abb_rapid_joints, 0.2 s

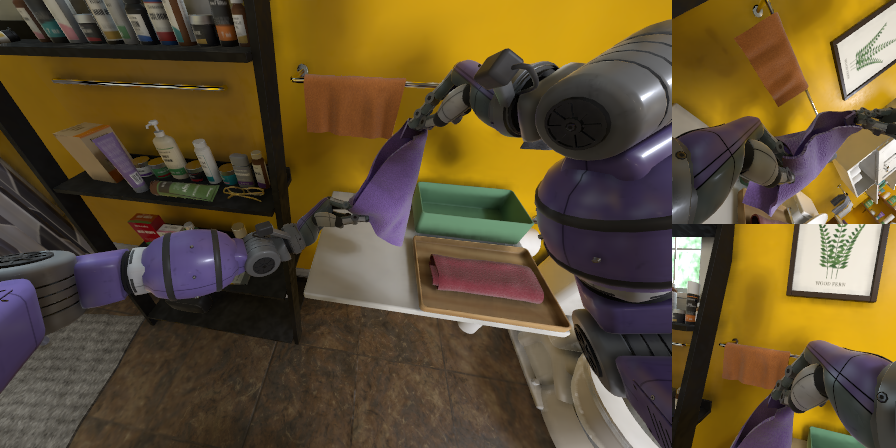R joints 79 26 -24 126 30 -85 58, 561 -60 397, 44 50 -74, 88 -9 46, 0, tips 12 47 122, 23 44 123, 7 62 125, -10 43 56. L joints 80 50 -84 102 65 25 83, 524 14 219, 0 -100 7, -99 -1 -11, 0, tips 16 -39 126, 27 -48 125, 8 -49 125, -10 -43 55. Torso joints 411. Base. Head 9 45. Camera 174 13 534, 70 11 -70, 16 -99 0
T_ROB_R: MoveAbsJ [78.9,25.8,-24.5,125.8,30.4,-85.2,58.0], vmax, fine, tool0;
T_ROB_R: g_MoveTo 0.0;
T_ROB_R: Set_thumb [11.9,46.6,122.3];
T_ROB_R: Set_index [23.3,43.5,123.2];
T_ROB_R: Set_middle [6.7,62.3,124.7];
T_ROB_R: Set_ring [-9.9,42.8,55.8];
T_ROB_L: MoveAbsJ [79.7,50.1,-84.1,101.8,65.2,24.6,82.9], vmax, fine, tool0;
T_ROB_L: g_MoveTo 0.0;
T_ROB_L: Set_thumb [16.0,-39.1,125.7];
T_ROB_L: Set_index [27.1,-48.5,125.2];
T_ROB_L: Set_middle [8.1,-48.8,125.5];
T_ROB_L: Set_ring [-9.9,-42.7,55.4];
Set_torso [411.1];
Set_base [0.0,0.0,0.0];
Set_head [9.2,44.6];

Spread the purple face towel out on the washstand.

T_ROB_R: MoveAbsJ [78.8,25.7,-26.4,127.3,26.8,-88.8,60.0], vmax, fine, tool0;
T_ROB_R: Set_thumb [16.8,60.8,115.8];
T_ROB_R: Set_index [20.8,38.3,121.0];
T_ROB_R: Set_middle [6.1,54.0,121.2];
T_ROB_R: Set_ring [-9.9,42.1,56.3];
T_ROB_L: MoveAbsJ [81.6,55.2,-82.5,106.1,65.7,17.4,79.4], vmax, fine, tool0;
T_ROB_L: Set_thumb [16.8,-64.0,115.7];
T_ROB_L: Set_index [20.7,-37.3,120.5];
T_ROB_L: Set_middle [5.1,-39.2,120.0];
T_ROB_L: Set_ring [-9.9,-42.8,55.3];
Set_base [0.2,-0.3,0.0];
Set_head [9.3,44.6];
